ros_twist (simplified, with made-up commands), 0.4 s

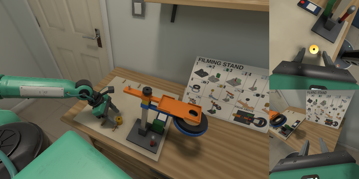R 442 -291 273, 56 56 -62, 70 -71 0, 36. L 383 344 65, 27 -47 -84, -86 -50 0, 62. Base. Head 34 42. Camera 121 47 600, 61 42 -67, 56 -83 0

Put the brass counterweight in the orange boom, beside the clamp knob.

right_twist: {linear: {x: 0.000, y: -0.001, z: 0.001}, angular: {x: 0.00, y: 0.00, z: 0.00}}
right_gripper: {position: 0.036}
left_twist: {linear: {x: 0.015, y: -0.023, z: -0.059}, angular: {x: -0.01, y: -0.03, z: -0.03}}
left_gripper: {position: 0.062}
cmd_vel: {linear: {x: 0.000, y: 0.000}, angular: {z: 0.000}}
head: {pan: 0.00, tilt: 0.00}
